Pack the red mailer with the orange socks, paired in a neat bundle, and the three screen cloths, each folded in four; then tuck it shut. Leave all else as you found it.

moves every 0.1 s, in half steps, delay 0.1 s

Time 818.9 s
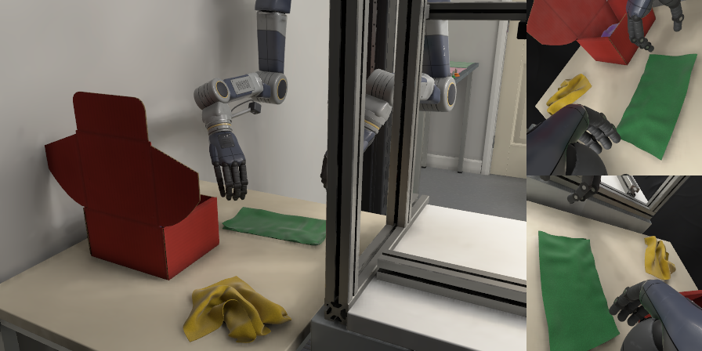C520 R481616549500600506537506407051t515513625i521580626m504579626r487580622l473586610e503572637 L543608530506600505588493548040t515481624i521426625m504426626r488425622l472424609e611571596

R511502499495468498500t500504500r500496500 L515488519497522504500
R510502497495470498500i500498500m500498500l500498500 L514488520496522505500
R508504498496470497500i500497500r500497500l500489500 L515490522497522506500
R509504500497470499500t500506499i500495499m500497499l500486500 L515490522498522505500
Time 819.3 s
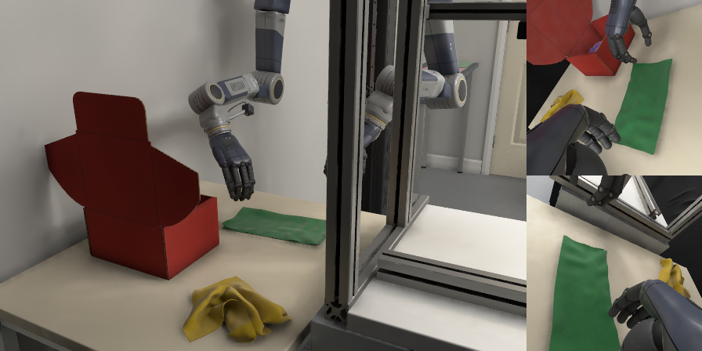C520 R484617548500600503558502419044t515517625i521576626m504576625r488576622l472588609e500571634 L546606534502600502595497532040t515481624i521426625m504426626r488425622l472424609e618569596

R509504500496472500500t500504500i500496500m500496500r500497500l500496500 L515490519497520504500
R508512498496474497500t500503500m500498500l500495500 L510494513497512504500
R506520499499474498500i500498500m500498500r500497500
R506522499499476498500t500502500l500494500
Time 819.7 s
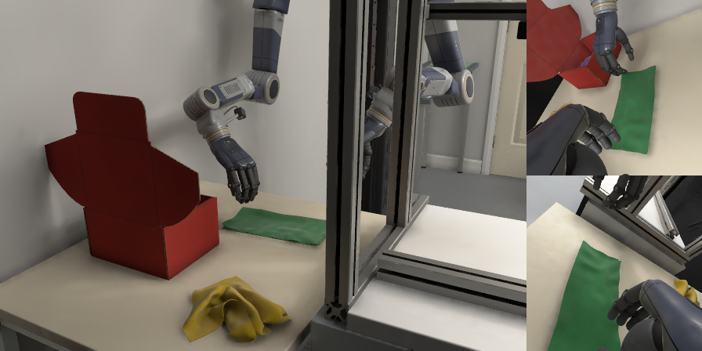C520 R485619547500600500574500433036t516521625i521572626m504573625r488573622l472577609e497570631 L548604537500600500598501521040t515481624i521426625m504426626r488425622l472424609e623568597

R506524499499476498500t500507499i500496499m500498500r500498500l500496500
R503524498499476498500t500501500i500499500m500499500
R506524499499476498500t500505499i500497500m500498500r500498500l500497500
R506522499497476499500t499499500i500501500m501500500r500498500
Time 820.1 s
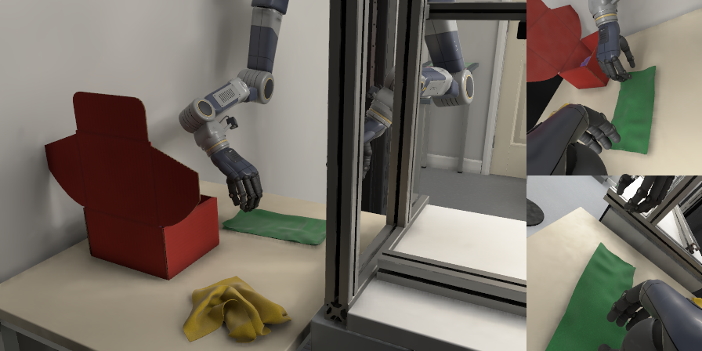C520 R486625546502600500585499448030t516525624i521569625m504571625r488570622l472572609e493568626 L548604537500600500598500521040t515481624i521426625m504426626r488425622l472424609e623568597

R504522500497478499500t500504499i500498500m500499500l500499500
R502520499499486498500t500499500i501500500m500498500
R500518500500496500500t500502500i500499500m500499500
R501516502t500505499i500497499m500498499
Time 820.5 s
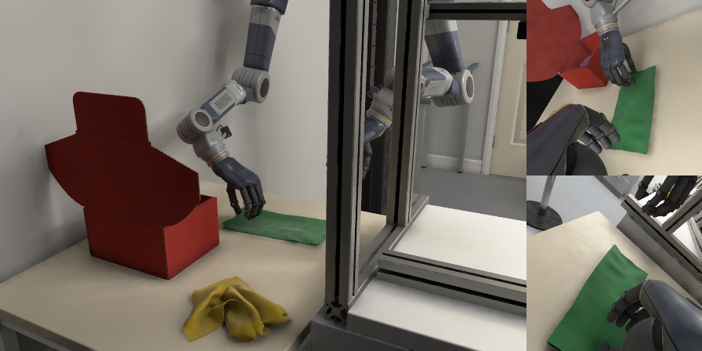C520 R487630546503600499591497460027t515527624i521568625m504569625r488569622l472570609e490566622 L548604537500600500598500521040t515481624i521426625m504426626r488425622l472424609e623568597

R502514503t501510498i500495499m500498499
R501510502t500499500i500500501m500500501
R500506500t499494502i500503501m500500501
R500504500t499493502
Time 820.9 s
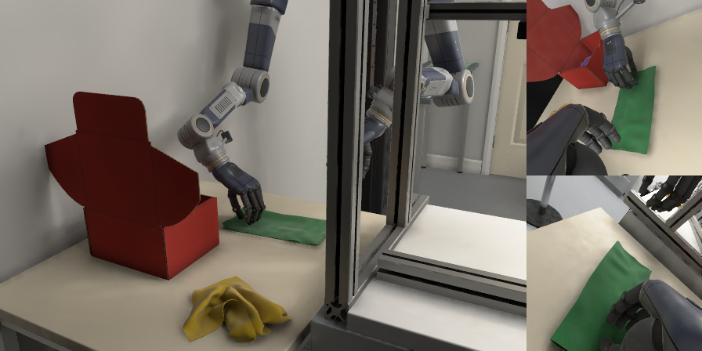C520 R487633546502600499591498459021t516531623i521566625m504568625r488569622l472570609e490566622 L548604537500600500598500521040t515481624i521426625m504426626r488425622l472424609e623568597

R501504502
Rt500498500
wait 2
Rt500498501
Rt500497501
hold
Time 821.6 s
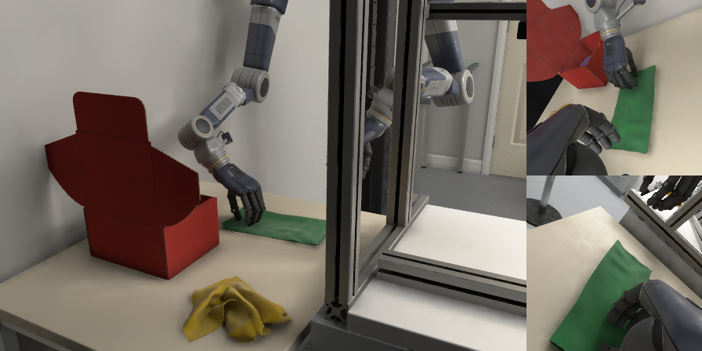C520 R487633546502600499591498459026t515527624i521568625m504568625r488569622l472570609e490566621 L548604537500600500598500521040t515481624i521426625m504426626r488425622l472424609e623568597

L499498503
hold
Rt499497500
Rt499496500
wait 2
R499496503t500497501
R499490503t500495501i500502500m500502500r500502500l500502500
hold
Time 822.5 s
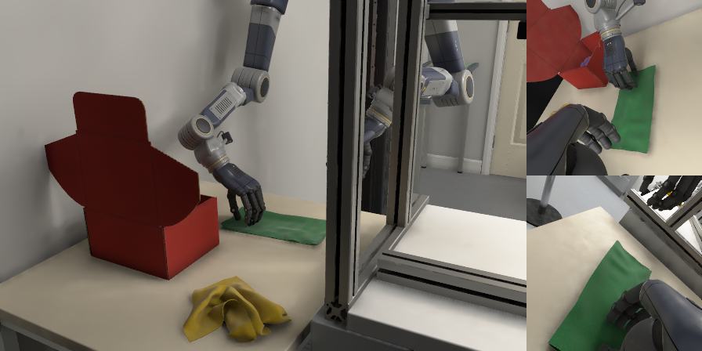C520 R487633546502600499591498459029t515524624i521568625m504568625r488569622l472570609e490566621 L548604537500600500598500521040t515481624i521426625m504426626r488425622l472424609e623568597

R500496504t500498500i500504500m500504500r500504500l500504500
hold
R499498503t500501500
hold
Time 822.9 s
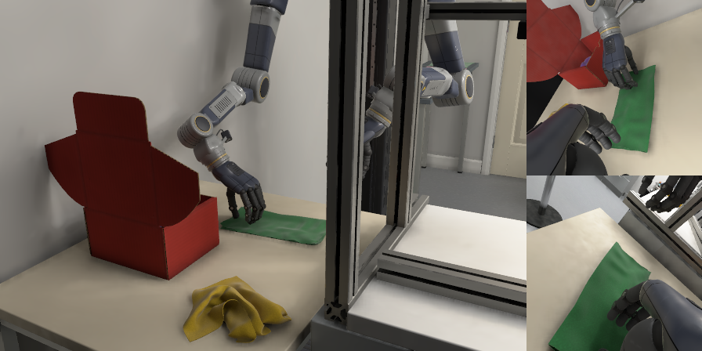C520 R487632546502600499591498459037t515521625i521572625m504572625r488573622l472574609e490566622 L548604537500600500598500521040t515481624i521426625m504426626r488425622l472424609e623568597

Rt500499500i500502500m500502500r500502500l500502500
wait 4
R501500502
R501504502
R501504502
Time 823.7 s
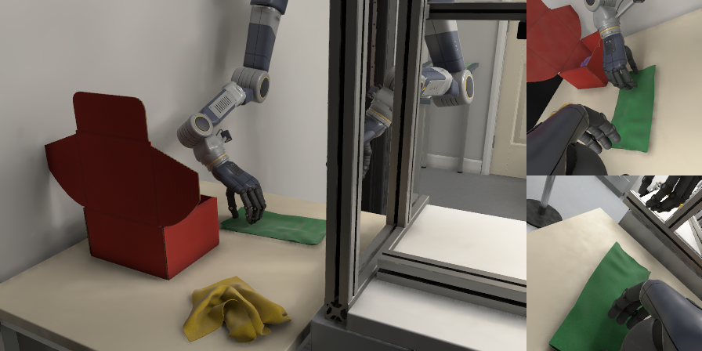C520 R487632546502600499591498459039t514520625i521574625m504574625r488575622l472576609e490566622 L548604537500600500598500521040t515481624i521426625m504426626r488425622l472424609e623568597

R501504502
R499504503
R501504502t501502500r500497500l500497500
R503504501i500498500m500498500r500498500l500498500
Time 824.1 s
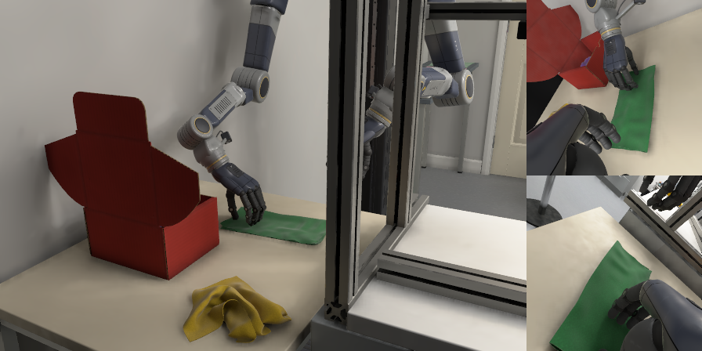C520 R487633546502600499591498459039t515520625i521574625m504574625r488575622l472576609e490566621 L548604537500600500598500521040t515481624i521426625m504426626r488425622l472424609e623568597

R504504500t500504500i500496500m500496500r500496500l500497500
R505504502t500506499i500498500m500499500r500496500l500496500
R507504501t500505500i500497500m500497500l500497500
R507504501499500498500t500504500m500499500r500495500l500495500
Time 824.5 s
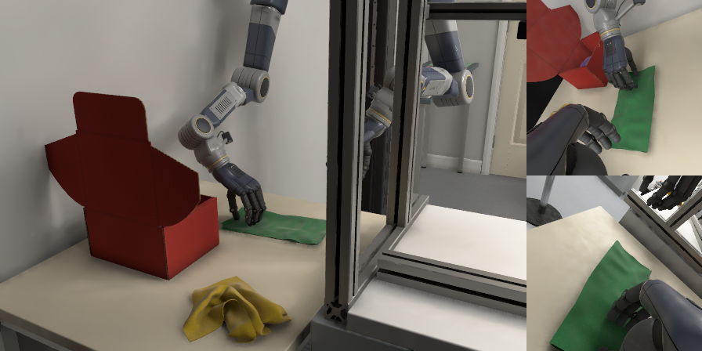C520 R487633546502600499591498459033t515523624i521571625m504572625r488570622l472572609e490566621 L548604537500600500598500521040t515481624i521426625m504426626r488425622l472424609e623568597

R507504501t501506499i500496500m500497500
R505504502t500502500i500498500m500498500
R505504502500500496500t500505499i500498500r500498500l501497500
R507502501t500502500i500497500m500497500r500498500
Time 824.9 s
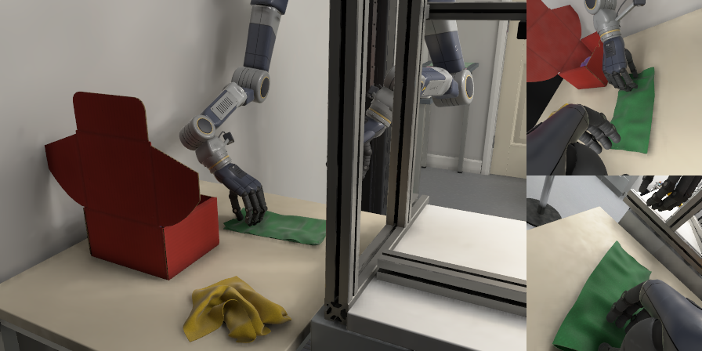C520 R488633545502600499591497459027t515526624i521568625m504569625r488566622l472568609e490566621 L548604537500600500598500521040t515481624i521426625m504426626r488425622l472424609e623568597

R507504501t500504500i500495500m500495500r500496500l500496500
R505504502499500498500i500495500m500495500
R505504502t500503500i500495500m500495500r500496500l500496500
R508504502499500498500t500504500i500495500m500495500
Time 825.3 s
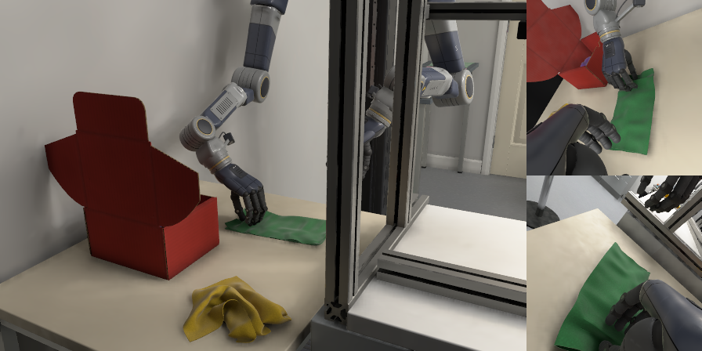C520 R489633544504600498591496459019t515530624i521563625m504564625r488562622l472564609e490566621 L548604537500600500598500521040t515481624i521426625m504426626r488425622l472424609e623568597

R508504502498500497500i500495500m500495500r500496500l500496500
R507504501t500504500i500496500m500495500
R505504502500500496500t500504501i500494500m500495500r500494500l500494500
R505504502499498494500i500494500m500494500r500494500l500494500
